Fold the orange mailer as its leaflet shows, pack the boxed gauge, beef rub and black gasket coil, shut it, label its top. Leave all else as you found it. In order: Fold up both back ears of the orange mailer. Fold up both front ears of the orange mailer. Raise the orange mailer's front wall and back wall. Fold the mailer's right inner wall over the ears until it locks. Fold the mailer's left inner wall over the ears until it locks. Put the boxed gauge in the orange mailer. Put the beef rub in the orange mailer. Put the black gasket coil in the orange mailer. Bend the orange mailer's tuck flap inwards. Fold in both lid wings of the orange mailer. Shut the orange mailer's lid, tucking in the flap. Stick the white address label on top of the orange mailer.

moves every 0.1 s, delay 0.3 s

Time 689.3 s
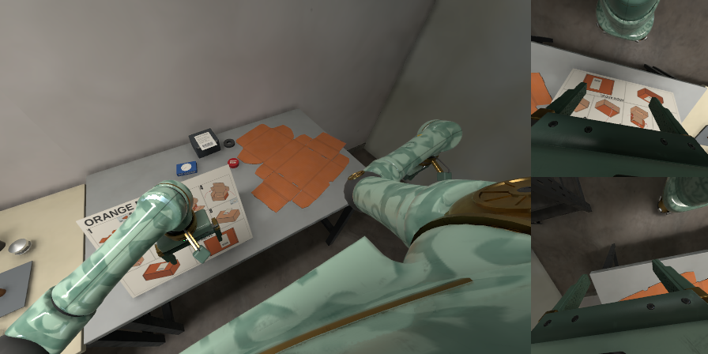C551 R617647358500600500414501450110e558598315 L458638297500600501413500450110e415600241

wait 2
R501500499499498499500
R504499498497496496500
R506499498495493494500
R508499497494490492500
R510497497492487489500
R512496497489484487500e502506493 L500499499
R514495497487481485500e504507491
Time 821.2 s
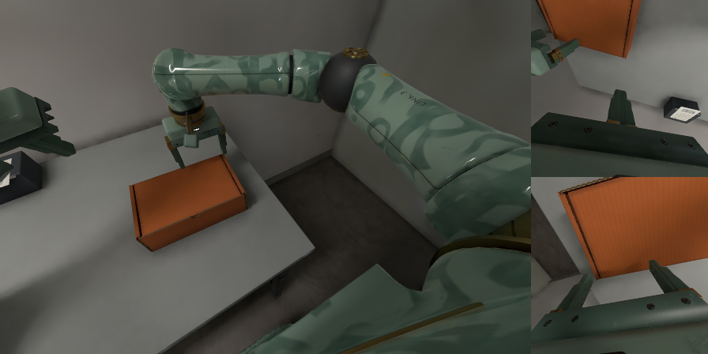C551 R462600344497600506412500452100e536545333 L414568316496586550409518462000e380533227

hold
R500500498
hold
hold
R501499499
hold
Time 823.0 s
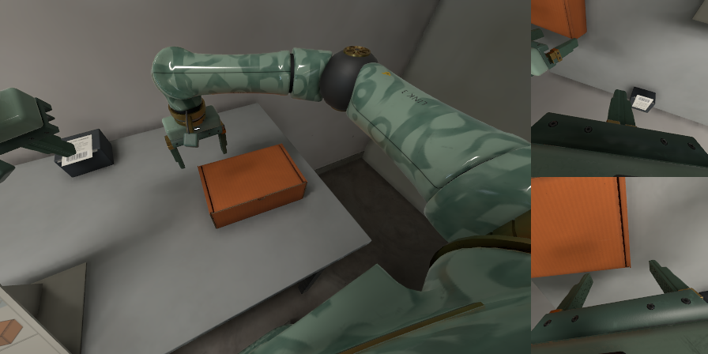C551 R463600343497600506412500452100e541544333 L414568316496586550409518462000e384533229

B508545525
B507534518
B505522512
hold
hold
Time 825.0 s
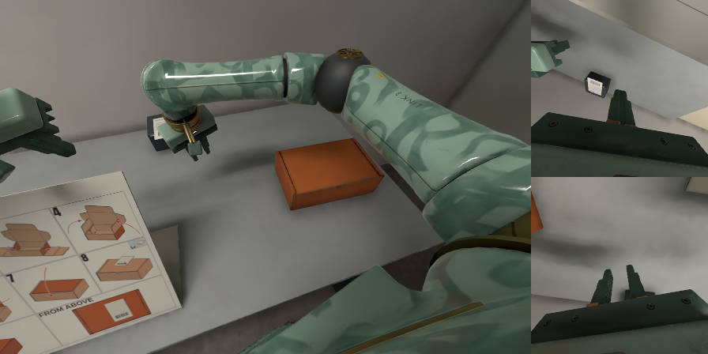C551 R460601348496597526423514437025e533545332 L414568316496586550409518462000e380533227

R492500509514487498500
R492500509514487498500
R492500509514487499500
R492499509514487499500
R492499510514488498500
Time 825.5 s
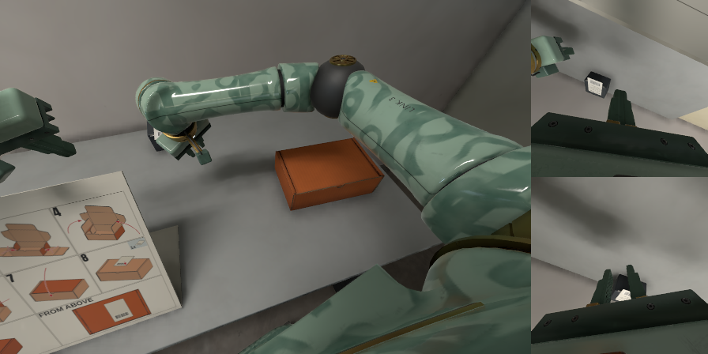C551 R455601353490587548441534427025e532547331 L414568316496586550409518462000e380533227

R491499509514488498500
R491499508514487499500
R492499508514487499500
R492499508514487499500
R491499508514487498500
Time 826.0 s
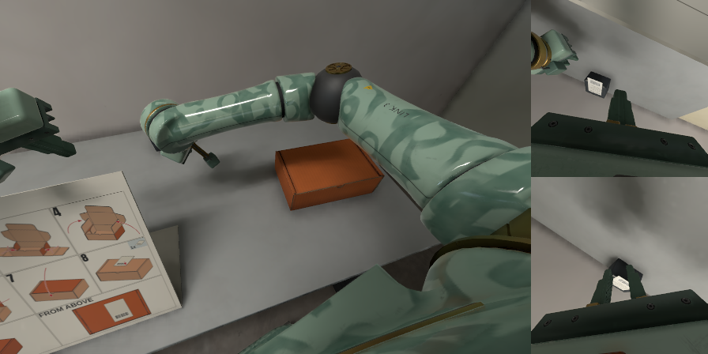C551 R450601358480573565459554426025e532550331 L414568316496586550409518462000e380533227

R491499508513487498500
R491499508513487499500
R491499507514487499500
R491498507514487499500
R491498507514487498500e502498501
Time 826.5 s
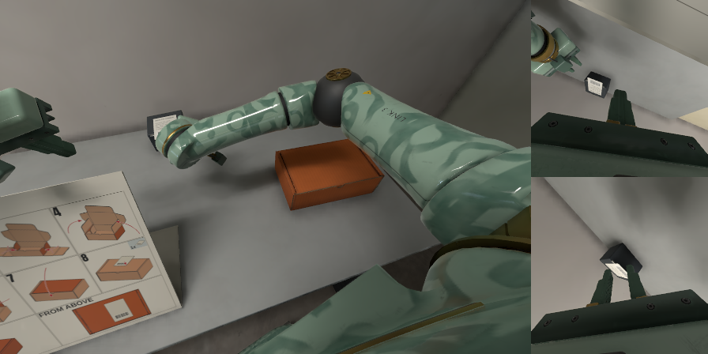C551 R446601363465557574478572434025e534552331 L414568316496586550409518462000e380533227

R491499506514487498500e502497501
R491499506514487499500
R491499506513487499500
R491499506514487498500
R491499505514487498500
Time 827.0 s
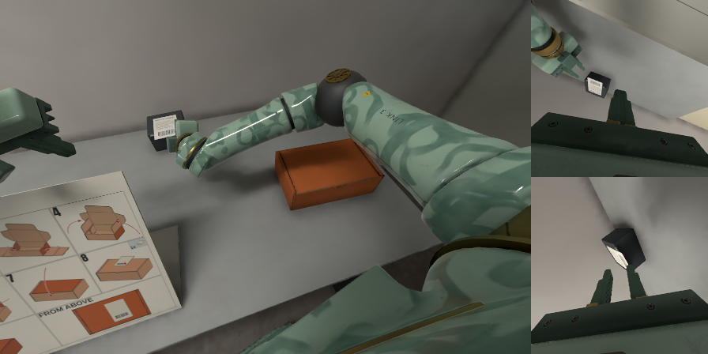C551 R440601366448538576495588452025e535552332 L414568316496586550409518462000e380533227

R491499505514487498500
R492499505513488499500
R496499502508492500500
R499499500
hold
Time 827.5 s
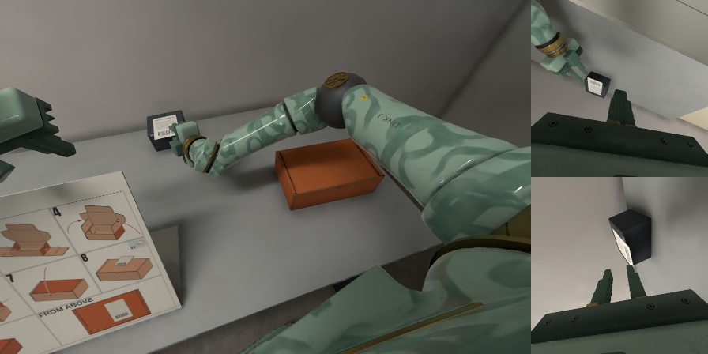C551 R435600370431522569507597476025e536553332 L414568316496586550409518462000e380533226

hold
hold
hold
R500498500
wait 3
R495513503503500501500e490511495
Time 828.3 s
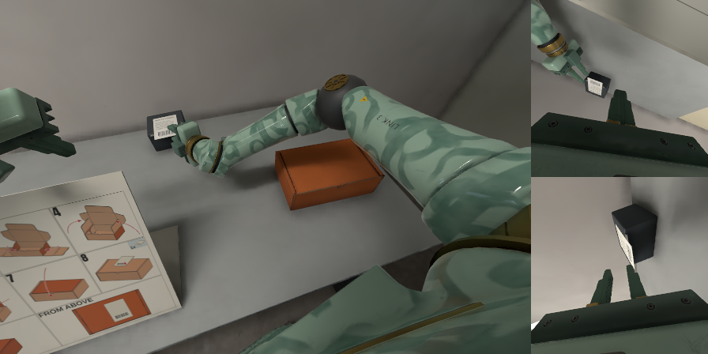C551 R434600370428519567507598481025e536554332 L414568316496586550409518462000e380533226

R489525507506500502500e481524489
R486522509505500502500e480522488
R486511511
R487502512
R488499511
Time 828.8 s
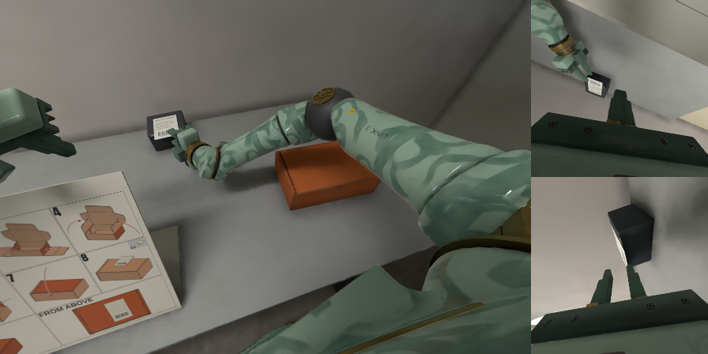C551 R431607372428514568506599486025e532559330 L414568316496586550409518462000e380533227

R492498507
hold
hold
R501499499501500500474
hold
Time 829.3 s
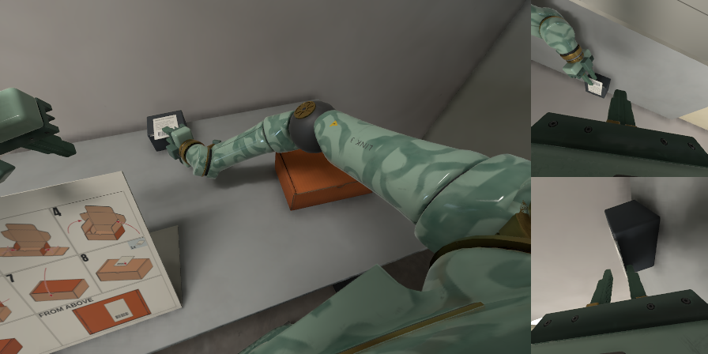C551 R425608378428513568505599487025e525563326 L414568316496586550409518462000e380533227

R501500499500500500500
R500499500
hold
hold
hold
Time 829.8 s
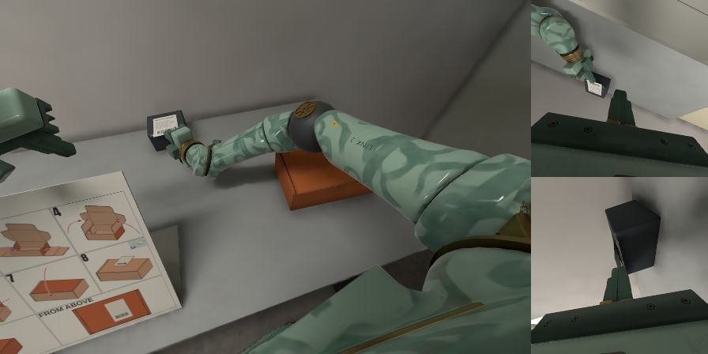C551 R426608377428513568506599487000e525563326 L414568316496586550409518462000e380533227

hold
R500500500500500500522
R500501500
R500501500
R500502499
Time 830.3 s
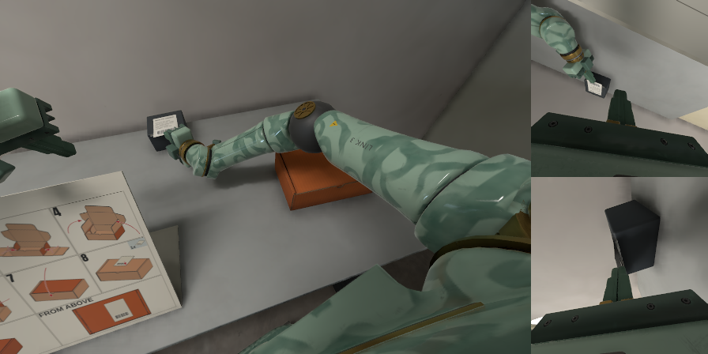C551 R425608378428513568506599487000e524563326 L414568316496586550409518462000e380533227

R499502501
R497500502
R496498503
R497498503
hold
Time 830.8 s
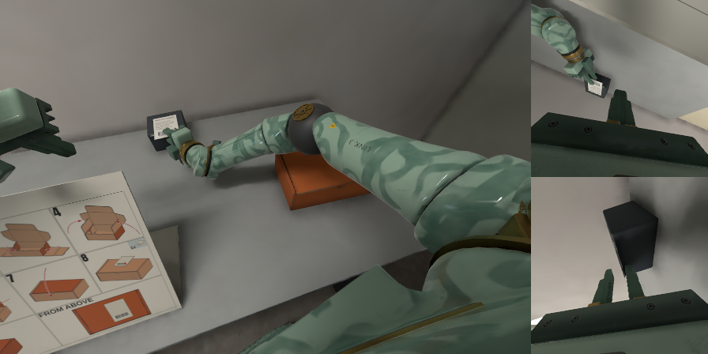C551 R425609378428513568506599487022e524563325 L414568316496586550409518462000e380533226

R500499501
R500499500500500501478
hold
R500499499500500500500
hold
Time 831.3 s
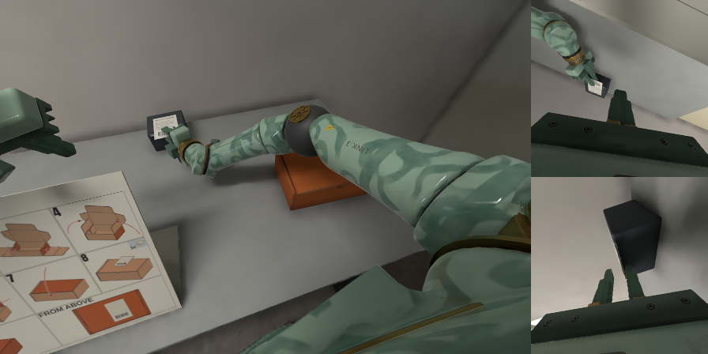C551 R424609379428513568506599487016e522564324 L414568316496586550409518462000e380533227

hold
hold
R502480498
R505462497e514470514
R517460495500498500500e525466518
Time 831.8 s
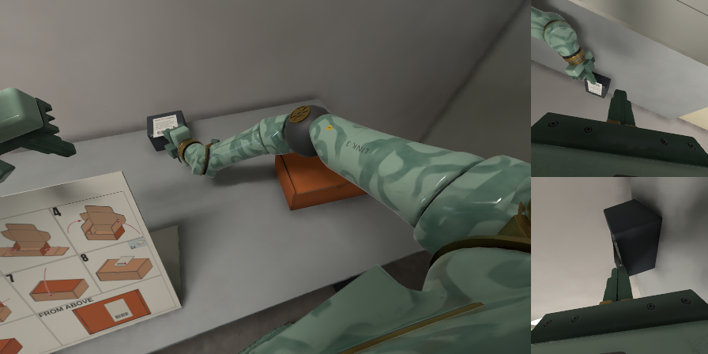C551 R424609379428513568505599487000e522564324 L414568316496586550409518462000e380533227

R529468496500497500500e536471518
R539477497500496500500e545478517
R543484497500495500500e549482514
R545486496500495500500e550485510
R545487496500495500500e550487505
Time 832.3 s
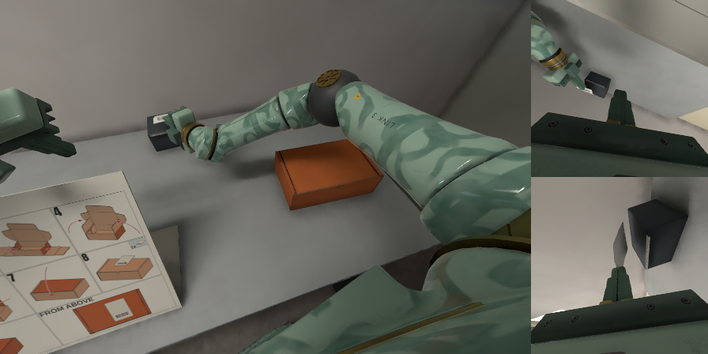C551 R432593378426513566506599487000e532552331 L414568316496586550409518462000e380533227

R546486496501495500500e551487501
R543487496501495500500e549489498
R527493497e530494498
R510497499e512498499
Re502500500
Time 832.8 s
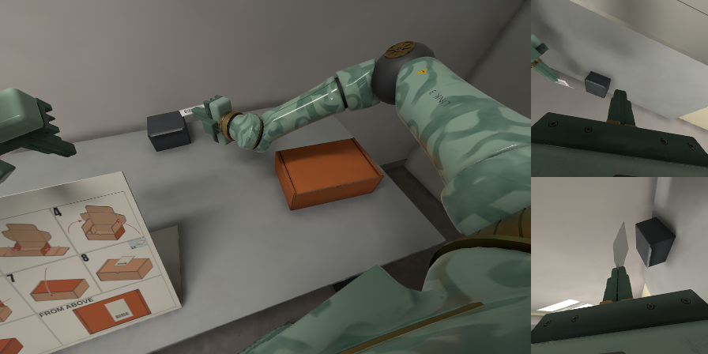C551 R455586376420513559507599488000e558543336 L414568316496586550409518462000e380533227

hold
R501499500 B500499499
B497495493
B492487481
B487478466
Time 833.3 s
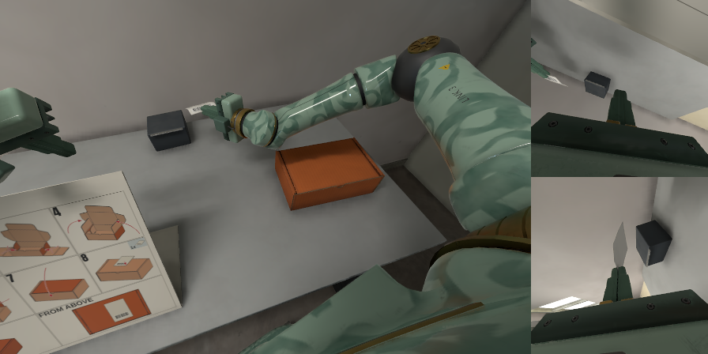C551 R460585375419513558507599488000e566542335 L414568316496586550409518462000e380533226

B482470453
B478463444
R502499499500499501500 B475460439
B473458435
R501499499500500500500 B473459436
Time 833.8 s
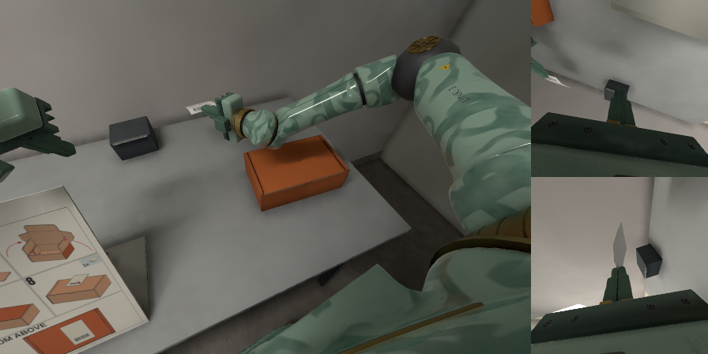C551 R460585375420513558507599488000e561542336 L414568316496586550409518462000e378533223

B476461440
B479466448
B484472458
B489481472
B495491486
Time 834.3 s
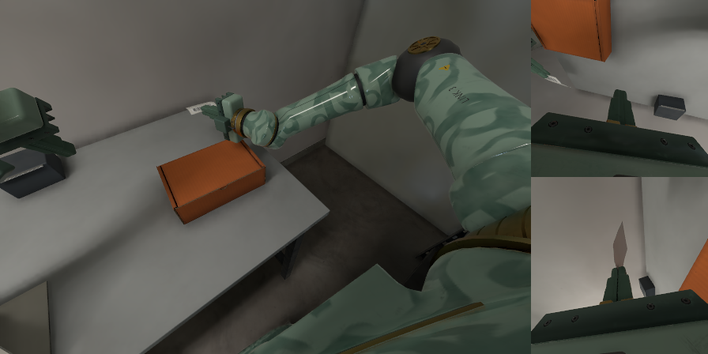C551 R460585375419513557507599488000e561542336 L414568316496586550409518462000e377533224

hold
hold
hold
hold
hold
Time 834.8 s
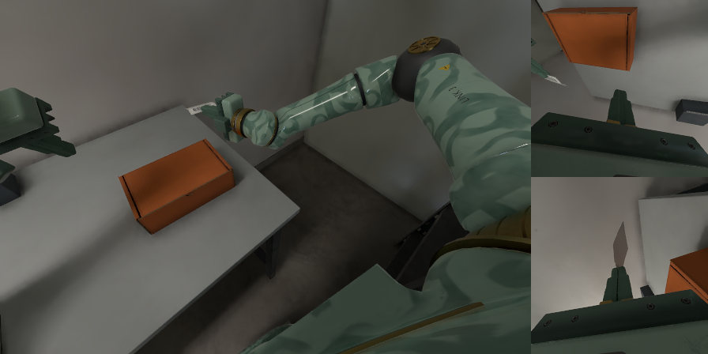C551 R460585375419513557507599488000e567542335 L414568316496586550409518462000e381533227

hold
R497504479500498500500 L504513509495505499500
R494508458500496500500 L509525519490510497500
R493511449500495500500e496508500 L512531524487512496500
R492511449500495500500e493508501 L511530524487511497500
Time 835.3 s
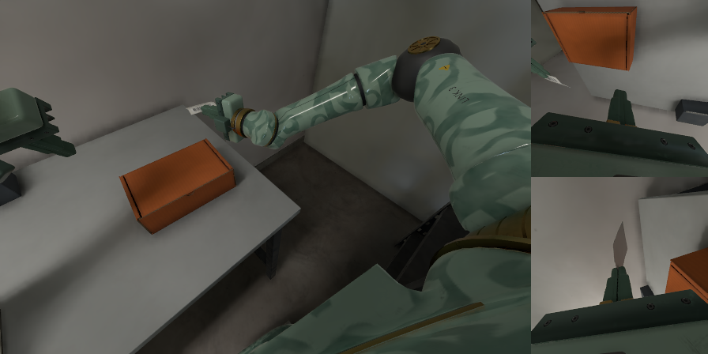C551 R460585375419513557507599488000e566542335 L414569316496587550409518462000e380533227

R492511448500495500500e492511501 L511530523488511497500
R493511449500495500500e490514500 L511531523488512497500
R492510448500495501500e488515500 L510530523488512497500
R493509452500495501500e487516499 L509527521489510497500
R496506469 L506517513493506498500
